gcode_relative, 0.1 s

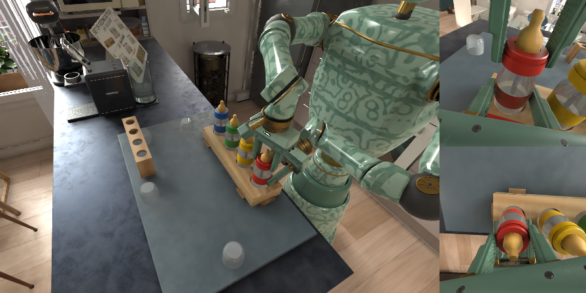R 522 89 140, 0 0 -100, 29 -96 0, 48. L 515 88 78, 93 10 -34, 10 -99 0, 51. Base. Camera 824 386 572, -35 -63 -69, -89 45 3

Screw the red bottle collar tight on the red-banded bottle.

T1 G91 G1 X0.4 Y0.3 Z-0.7 A0.0 B0.1 C-1.4 S35.3
T2 G91 G1 X0.0 Y0.0 Z0.0 A0.0 B0.0 C0.0 S39.1
